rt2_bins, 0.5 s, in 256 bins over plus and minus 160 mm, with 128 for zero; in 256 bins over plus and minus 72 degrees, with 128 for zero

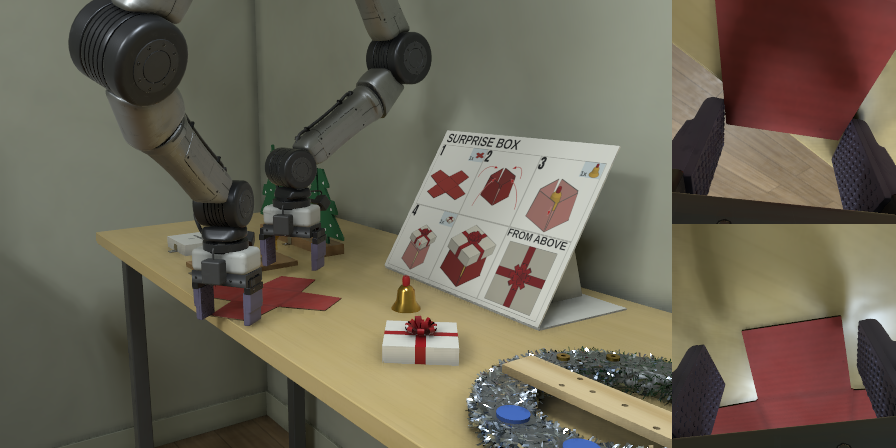R 96 -199 38, 0 0 -100, -94 33 0, 90. L 174 32 13, 0 0 -100, -94 33 0, 74. Base. Camera -48 1082 368, 5 -98 -20, -100 -5 -1

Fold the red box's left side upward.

0 128 128 128 128 128 128 11 133 136 127 128 128 128 66 128 128 128
